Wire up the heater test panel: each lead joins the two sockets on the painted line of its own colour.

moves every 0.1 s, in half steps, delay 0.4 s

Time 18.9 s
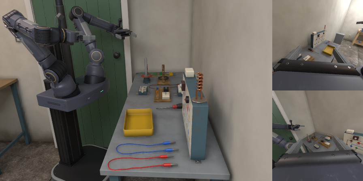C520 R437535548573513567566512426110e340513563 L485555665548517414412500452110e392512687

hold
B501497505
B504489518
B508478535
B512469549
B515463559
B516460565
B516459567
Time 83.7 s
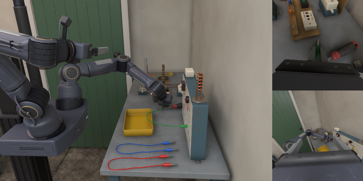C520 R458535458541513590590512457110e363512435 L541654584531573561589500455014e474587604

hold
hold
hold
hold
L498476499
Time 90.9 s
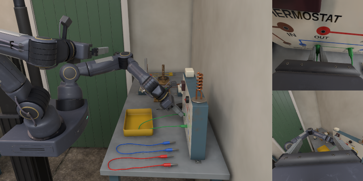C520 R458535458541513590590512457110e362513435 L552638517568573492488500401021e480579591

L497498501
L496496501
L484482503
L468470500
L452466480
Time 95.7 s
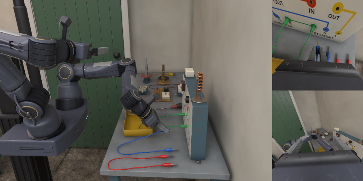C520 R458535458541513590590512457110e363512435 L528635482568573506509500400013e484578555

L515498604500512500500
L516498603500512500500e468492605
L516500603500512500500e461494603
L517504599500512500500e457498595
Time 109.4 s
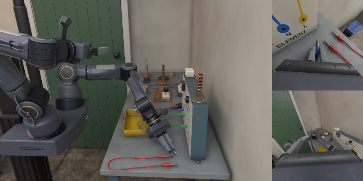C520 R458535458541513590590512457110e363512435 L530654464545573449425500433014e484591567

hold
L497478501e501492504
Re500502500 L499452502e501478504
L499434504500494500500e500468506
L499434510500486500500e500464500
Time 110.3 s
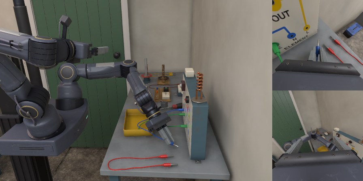C520 R458535458541513590590512457110e363512435 L530642465548573452429500430013e484585568

L502496520501464498500
L500496519500466500500
L501494522500466500500
L501494522500466500500
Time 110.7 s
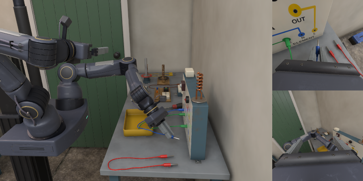C520 R458535458541513590590512457110e363512435 L531639468558573464448500415013e484582565

L502496520500466500500
L504496518500470500500
L517496512500480500500
L530496504500488500500
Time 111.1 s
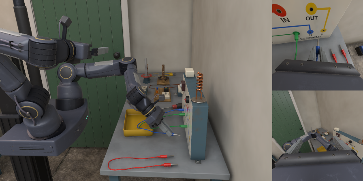C520 R458535458541513590590512457110e363512435 L532638473565573481472500404013e484581561

L532498500
L528498499
L526498498
L523498499
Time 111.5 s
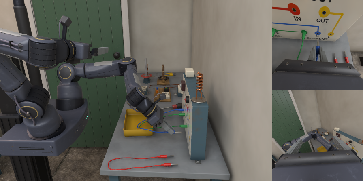C520 R458535458541513590590512457110e363512435 L536638475567573492488500401013e484581556

L513498500
hold
hold
L509496499499500497500
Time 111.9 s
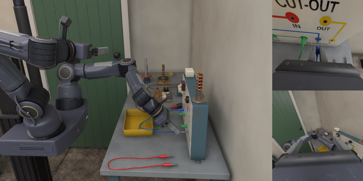C520 R458535458541513590590512457110e363512435 L542638474567574492489500401013e484582554

L520496498499500496500
L527498496499502496500
L530498498499502496500
L530498498497500495500
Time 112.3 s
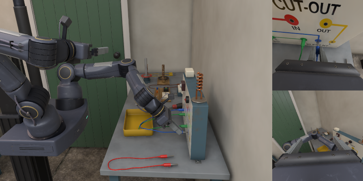C520 R458535458541513590590512457110e362512435 L543638474568573492489500401013e484582554

L530498498498500493500
L522498499
hold
hold
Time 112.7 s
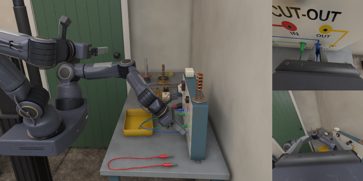C520 R458535458541513590590512457110e363512435 L548638474569572492488500401013e484583552

hold
L506498500498500499500
L496496501499500502500e501504504
L494496500499500502500
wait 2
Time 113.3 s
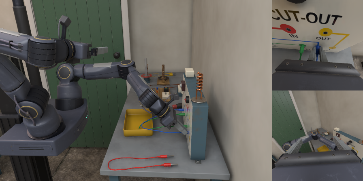C520 R458535458541513590590512457110e363512435 L548638474569572492489500401013e484583551

L496496501499502502515
hold
hold
hold
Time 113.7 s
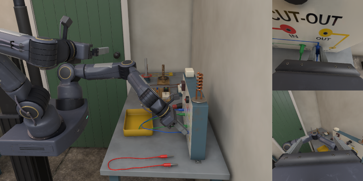C520 R458535458541513590590512457110e363512435 L548638474568573493489500401013e484583552

hold
hold
hold
hold
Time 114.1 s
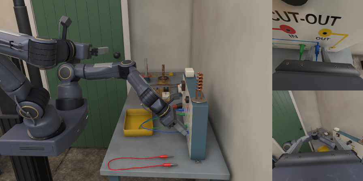C520 R458535458541513590590512457110e362512435 L548638473568573492488500401028e484583552

L497500503
hold
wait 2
L486486504
L470472502500498500500
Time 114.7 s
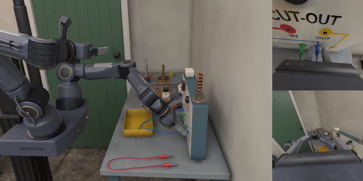C520 R458535458541513590590512457110e362512435 L548638474568573492488500401028e484583552

L450466492499494502500
L434470476501490504503
L424486457499484508500
L425506447501480511500
L427514441500478513500
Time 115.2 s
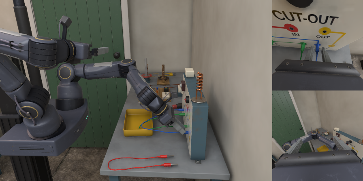C520 R458535458541513590590512457110e362512435 L543635474568573493489500401028e484580553

L431516443500478513500
L444530454501482511500
L463542464500486506500
L487540483
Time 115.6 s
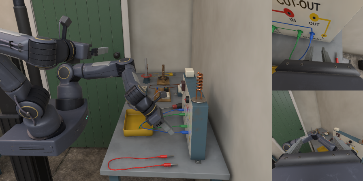C520 R458535458541513590590512457110e363512435 L528633463563578501501500400031e480579538

L501528496
L505514504
L499504502499500502500
L497498501
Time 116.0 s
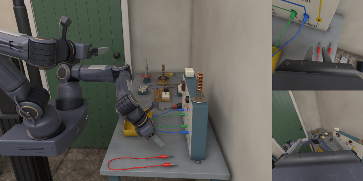C520 R458535458541513590590512457110e363512435 L518641454557582508514500401031e476584526

hold
L499500502500502500497
L502506501500508500500
L504514499498514499500e508516513
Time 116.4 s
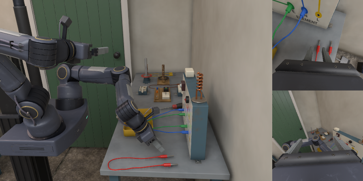C520 R458535458541513590590512457110e362512435 L518644453556582508514500401031e476585526

L506526500498518499500
L507534498500516500500
L507536498501510498497
L504534501
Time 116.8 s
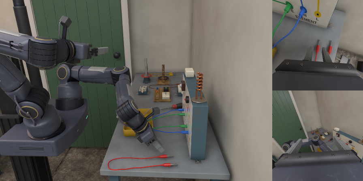C520 R458535458541513590590512457110e362512435 L519645453557582506510500401031e477586527

L501520503
hold
hold
L499498502500500500475
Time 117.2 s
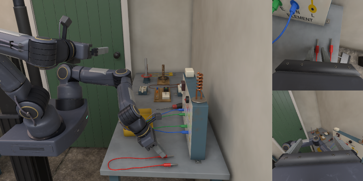C520 R458535458541513590590512457110e362513435 L520652453558582501501500400025e477590529

hold
hold
hold
hold
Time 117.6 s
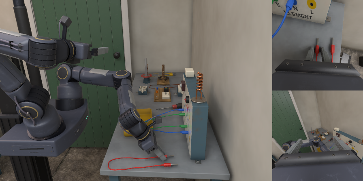C520 R458535458541513590590512457110e362513435 L521654453558582501501500400018e477591529

hold
L497472501
L497444503
L498418506
L502406513
L508414539500502500500
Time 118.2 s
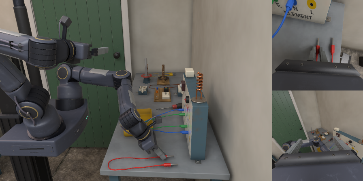C520 R458535458541513590590512457110e362513435 L521654453558582501501500400013e477590529

L514432566499504502500
L521454587499504502500e524478591
L522470596500504500500e521488600
L522476598500506500500
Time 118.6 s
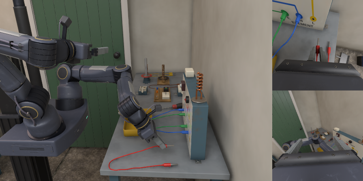C520 R458535458541513590590512457110e362513435 L521636455558582500500500400013e479579534

L522476598500506500500
L522476598500504500500
L523476601500504500500
L522476603500506500500e488490597
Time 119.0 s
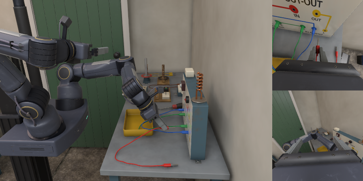C520 R458535458541513590590512457110e363512435 L526627474557582498497500400013e483575556

L523476601500506500500e482494595
L520478596500504500500e477492585
L521478587500504500500e474488576
L529482563e484498547
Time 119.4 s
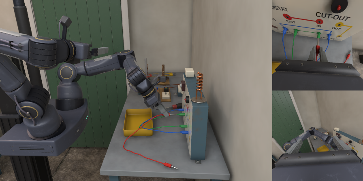C520 R458535458541513590590512457110e363512435 L531622495557582495493500400013e482571577

L537490534502502501500
L538498513
L534498501
L527496496
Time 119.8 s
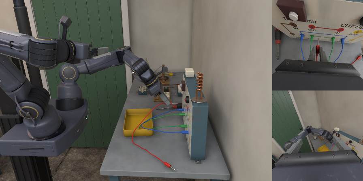C520 R458535458541513590590512457110e362512435 L536618515557582493489500401013e477570593

L522498497
L513498498
hold
L497498501499500497500
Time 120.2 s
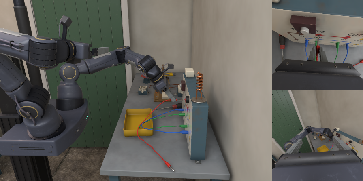C520 R458535458541513590590512457110e363512435 L544617517556582494488500401013e478571591

hold
hold
hold
L509498499
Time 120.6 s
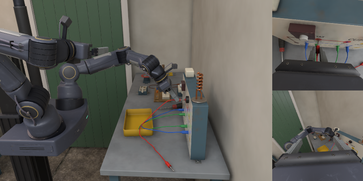C520 R458535458541513590590512457110e362512435 L547617517557582494488500401013e478571591

L520498498499500497500
L527498496499500496500
L528498497
L528498497499500496500
